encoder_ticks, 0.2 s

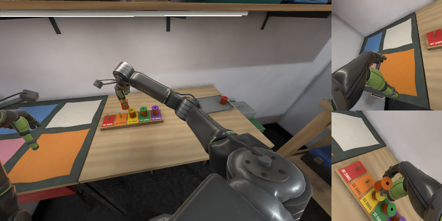R joints 71 28 -48 79 -140 88 -142, 643 -201 958, 0 0 -100, 100 -8 0, 30, tips 16 24 124, 24 67 125, 6 69 125, -10 43 56, -22 42 51. L joints 58 2 -13 96 7 -115 15, 573 139 1009, 0 0 -100, -100 0 0, 96, tips 15 12 123, 21 -106 124, 4 -106 125, -13 -107 122, -28 -104 102. Torso joints 357. Base. Head -39 40. Camera 90 -54 1335, 59 -48 -65, -63 -78 0
2850,2371,1498,2949,456,3047,429,30,16,24,124,24,67,125,6,69,125,-10,43,56,-22,42,51,2703,2066,1895,3136,2124,738,2218,96,15,12,123,21,-106,124,4,-106,125,-13,-107,122,-28,-104,102,357,0,0,2048,1604,2504

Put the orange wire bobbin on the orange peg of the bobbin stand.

2858,2343,1484,2921,447,3034,430,14,17,44,119,22,59,124,6,59,122,-10,42,56,-21,41,52,2702,2066,1895,3136,2124,738,2218,96,15,12,123,21,-106,124,4,-106,125,-13,-107,122,-28,-104,102,357,0,0,2048,1604,2504
